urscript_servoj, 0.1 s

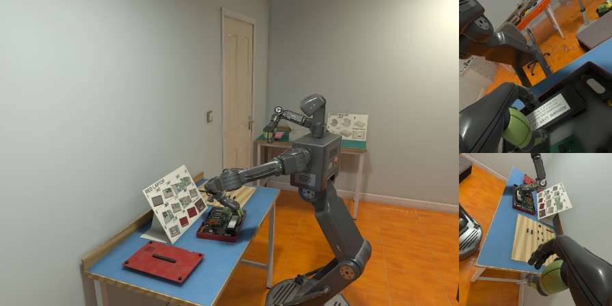R joints 97 63 -80 73 -57 93 113, 482 -361 316, 0 0 -100, 13 99 0, 14, tips 15 32 124, 24 62 126, 7 62 125, -10 40 66, -21 39 60. L joints 75 55 -103 88 117 -89 -130, 342 294 36, -7 -5 -100, 92 39 -9, 41, tips 14 -17 124, 23 -73 125, 6 -74 125, -10 -43 56, -22 -42 50. Torso joints 450. Base. Camera -538 1553 877, 56 -78 -29, -81 -58 0
servoj([1.6866, 1.1022, -1.3896, 1.2680, -0.9926, 1.6255, 1.9719]) # right
rq_move(218) # right
set_thumb([0.015, 0.032, 0.124]) # right
set_index([0.024, 0.062, 0.126]) # right
set_middle([0.007, 0.062, 0.125]) # right
set_ring([-0.010, 0.040, 0.066]) # right
set_little([-0.021, 0.039, 0.060]) # right
servoj([1.3049, 0.9643, -1.7954, 1.5320, 2.0406, -1.5481, -2.2765]) # left
rq_move(146) # left
set_thumb([0.014, -0.017, 0.124]) # left
set_index([0.023, -0.073, 0.125]) # left
set_middle([0.006, -0.074, 0.125]) # left
set_ring([-0.010, -0.043, 0.056]) # left
set_little([-0.022, -0.042, 0.050]) # left
set_torso([0.450])
set_base([0.000, 0.000, 0.0000])

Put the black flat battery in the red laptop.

rq_move(216) # right
set_thumb([0.015, 0.033, 0.124]) # right
set_index([0.024, 0.061, 0.126]) # right
set_middle([0.007, 0.062, 0.126]) # right
set_ring([-0.010, 0.040, 0.065]) # right
set_little([-0.022, 0.039, 0.059]) # right
servoj([1.3021, 0.9661, -1.7961, 1.5404, 2.0282, -1.5355, -2.2704]) # left
rq_move(186) # left
set_thumb([0.020, -0.069, 0.101]) # left
set_index([0.021, -0.048, 0.117]) # left
set_middle([0.005, -0.049, 0.115]) # left
set_ring([-0.011, -0.043, 0.056]) # left
set_little([-0.022, -0.041, 0.051]) # left
set_base([0.000, 0.000, -0.0001])
